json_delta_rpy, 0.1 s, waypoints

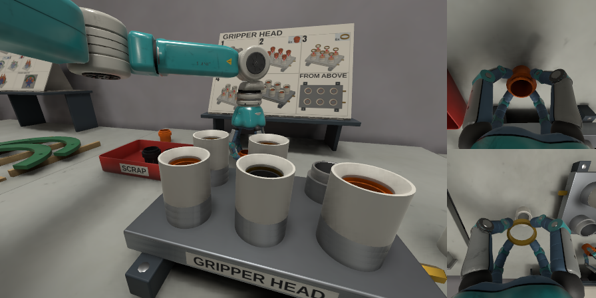R 441 -144 182, 1 0 -100, 45 89 1, 43, tips 0 -27 123, 28 0 123, 0 29 123, -28 0 122. L 545 240 41, 0 -1 -100, 89 -45 1, 43, tips 0 28 123, 28 0 123, 0 -28 123, -28 0 123. Base. Head 34 21. Camera 155 52 217, 78 52 -35, 56 -83 0

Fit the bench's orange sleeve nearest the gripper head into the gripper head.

{"right": {"position": {"x": -0.3, "y": 0.5, "z": -0.3}, "grip": 0.22, "thumb": {"thumb_x": -1.0, "thumb_y": 14.3, "thumb_z": -6.1}, "index": {"index_x": -17.0, "index_y": 3.0, "index_z": -7.0}, "middle": {"middle_x": -6.0, "middle_y": -25.0, "middle_z": -11.0}, "ring": {"ring_x": 24.0, "ring_y": 3.0, "ring_z": -11.0}}, "left": {"position": {"x": 0.3, "y": -0.1, "z": 0.6}, "rotation": {"roll": 0.3, "pitch": 0.5, "yaw": 0.0}, "grip": 0.22, "thumb": {"thumb_x": 0.0, "thumb_y": -15.8, "thumb_z": -6.8}, "index": {"index_x": -21.8, "index_y": 0.0, "index_z": -9.9}, "middle": {"middle_x": 0.0, "middle_y": 22.9, "middle_z": -9.9}, "ring": {"ring_x": 22.8, "ring_y": 0.0, "ring_z": -9.8}}, "base": {"forward": 0.8, "left": 0.0, "turn_left": 0.1}, "head": {"pan": -0.6, "tilt": 0.3}}
